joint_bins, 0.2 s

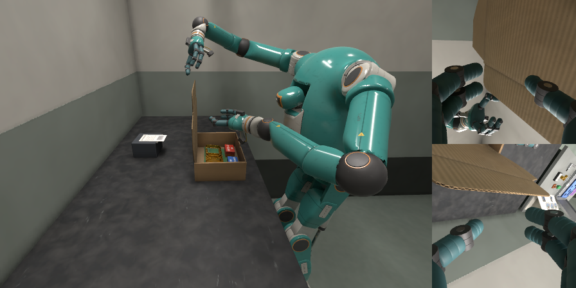R joints 97 62 -59 83 -57 69 107, 544 -84 393, 16 70 -69, -50 66 56, 44, tips 0 -31 145, 12 30 146, -12 30 146. L joints 39 62 -51 133 -16 -22 -9, 440 44 225, 64 -76 -6, 76 65 -7, 45, tips 0 31 145, 12 -31 147, -12 -31 147. Torso joints 480. Base. Camera 486 882 495, -4 -91 -42, -100 4 1

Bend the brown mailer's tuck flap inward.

128 119 123 136 119 115 140 91 128 128 128 128 128 128 128 128 128 139 120 121 125 132 120 125 91 128 128 128 128 128 128 128 128 128 128 128 128 128
